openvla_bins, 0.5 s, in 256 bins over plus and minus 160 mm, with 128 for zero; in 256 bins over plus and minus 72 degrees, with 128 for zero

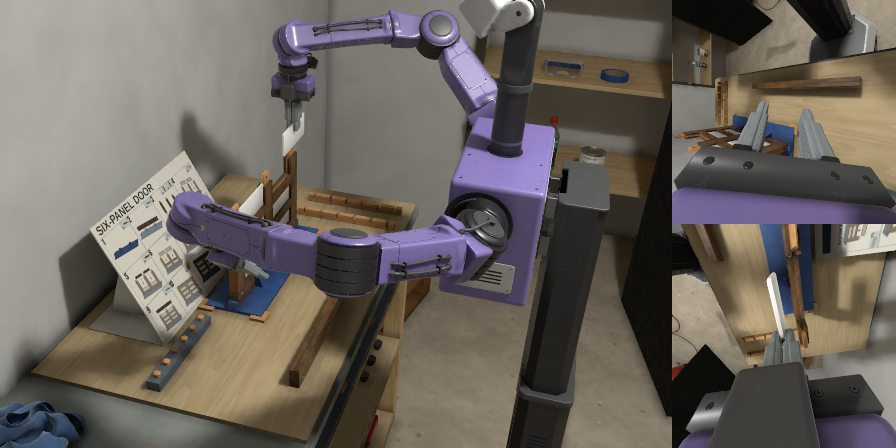R -103 -241 1865, -2 86 50, -96 -16 24, 5. L -138 74 1490, 54 40 74, -34 91 -25, 40. Base. Camera 1924, 3 -87 -49

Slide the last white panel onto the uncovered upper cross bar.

109 146 133 128 128 128 0 128 128 128 128 128 128 108 128 128 128
